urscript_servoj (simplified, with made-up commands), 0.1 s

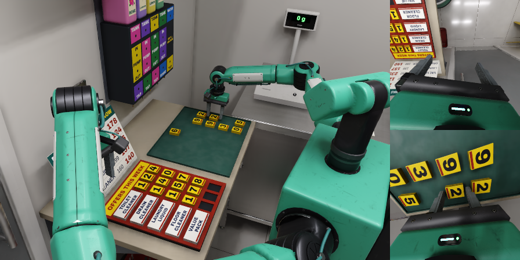R joints 105 59 -116 78 -79 79 -85, 646 -506 928, 0 0 -100, 98 17 0, 53. L joints 128 59 -99 99 -67 109 -137, 520 358 1211, 0 0 -100, 0 100 0, 110. Torso joints 595. Camera 65 701 1730, 41 -72 -56, -85 -52 5
right: servoj([1.8405, 1.0326, -2.0315, 1.3529, -1.3855, 1.3742, -1.4755])
right: rq_move(133)
left: servoj([2.2310, 1.0233, -1.7328, 1.7302, -1.1615, 1.9105, -2.3919])
left: rq_move(0)
set_torso([0.595])

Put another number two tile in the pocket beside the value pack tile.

right: servoj([1.8328, 1.0316, -2.0314, 1.3512, -1.3873, 1.3661, -1.4760])
